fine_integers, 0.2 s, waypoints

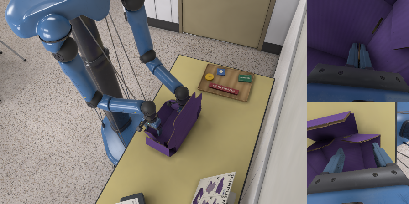R 400 -79 851, 1 0 -100, -99 -15 -1, 72. L 462 144 777, 13 3 -99, -39 92 -3, 7. Base. Camera 1017 -550 2189, -45 37 -81, 74 67 -11
39964,-7904,85084,-23734,20422,-76,7244,46219,14403,77686,-5960,29445,24,738,0,0,0

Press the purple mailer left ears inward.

38349,-11214,86989,-23794,20470,-61,7244,46164,14439,76794,-6006,29509,-155,608,56,69,-3
